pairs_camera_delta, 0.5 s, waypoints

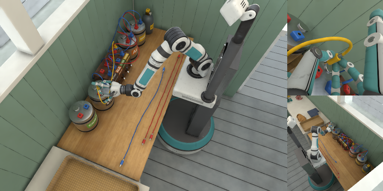R -290 -45 1325, -98 -6 17, 14 -83 54, 13, tips 0 -14 145, 101 -33 139, 7 13 144, -7 13 146, -111 -35 130. Base. Camera 1395, 0 -51 -86

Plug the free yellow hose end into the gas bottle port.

position x=-12 y=+11 z=+21 rotation rx=-0.2 ry=+0.0 rz=+0.0 grip=+4 thumb thumb_x=+0 thumb_y=+32 thumb_z=-27 index index_x=-1 index_y=+1 index_z=+0 middle middle_x=-15 middle_y=-25 middle_z=-21 ring ring_x=+17 ring_y=-28 ring_z=-24 little little_x=+0 little_y=-1 little_z=-1 | base forward=+0 left=+0 turn_left=+0.0
